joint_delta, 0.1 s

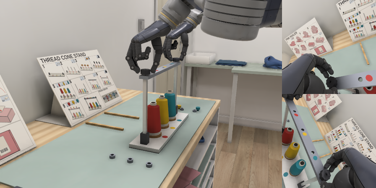R joints 42 101 -87 117 74 -60 47, 428 -48 251, 0 0 -100, 81 59 0, 28, tips 15 25 125, 24 69 126, 6 69 125, -10 40 66, -21 39 59. L joints 70 87 -78 128 58 -92 75, 422 265 252, 2 0 -100, -93 -37 -2, 29, tips 15 -25 124, 24 -69 125, 7 -68 125, -10 -40 66, -21 -39 59. Torso joints 621. Base. Camera 117 961 372, 40 -88 -25, -91 -42 0

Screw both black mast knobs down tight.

R505495503495513508467490t500505500i500494500m500495500r500500499l500500499 L485505499494503480521492t500495500i500504500m500504500r500500499l500500500 B500500500
